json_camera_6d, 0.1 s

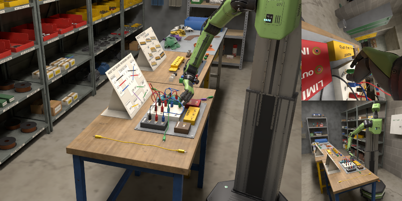R 179 16 2020, -55 83 6, 32 28 -90, 13, tips 15 27 124, 15 67 126, 6 43 74, -10 40 66. Base. Camera 1676, 1 -92 -40
{"arm": {"position": [0.179, 0.016, 2.020], "rotation": [0.768, 0.480, 0.423, 0.320, 0.284, -0.904], "gripper": 0.013, "thumb": [0.015, 0.027, 0.124], "index": [0.015, 0.067, 0.126], "middle": [0.006, 0.043, 0.074], "ring": [-0.010, 0.040, 0.066]}, "base": [0.000, 0.000, 0.000]}

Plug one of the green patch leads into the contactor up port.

{"arm": {"position": [0.180, 0.015, 2.020], "rotation": [0.760, 0.473, 0.445, 0.337, 0.298, -0.893], "gripper": 0.012, "thumb": [0.015, 0.027, 0.124], "index": [0.015, 0.066, 0.125], "middle": [0.006, 0.043, 0.074], "ring": [-0.010, 0.040, 0.065]}, "base": [0.000, 0.000, 0.000]}
